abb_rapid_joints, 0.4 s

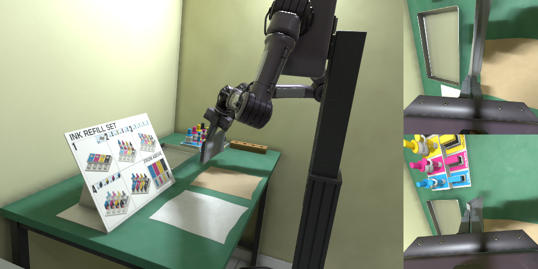R joints -31 22 -8 123 -14 -68 -51, 362 -209 169, 37 -2 -93, -93 5 -37, 2. L joints 9 22 -65 108 16 -82 138, 372 2 167, 37 -3 -93, -93 5 -37, 2. Torso joints 945. Base. Camera -43 1200 499, 34 -91 -25, -93 -37 9
T_ROB_R: MoveAbsJ [-30.6,22.3,-8.5,123.4,-14.0,-67.7,-51.1], vmax, fine, tool0;
T_ROB_R: g_MoveTo 2.5;
T_ROB_L: MoveAbsJ [9.0,21.7,-65.2,108.0,16.4,-81.5,137.9], vmax, fine, tool0;
T_ROB_L: g_MoveTo 2.4;
Set_torso [945.1];
Set_base [0.0,0.0,0.0];

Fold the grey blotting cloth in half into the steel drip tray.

T_ROB_R: MoveAbsJ [-30.1,22.5,-9.2,123.1,-13.5,-68.0,-51.1], vmax, fine, tool0;
T_ROB_R: g_MoveTo 0.0;
T_ROB_L: MoveAbsJ [8.6,21.8,-64.5,108.0,16.1,-81.3,137.5], vmax, fine, tool0;
T_ROB_L: g_MoveTo 0.0;
Set_base [0.4,-0.4,-0.1];
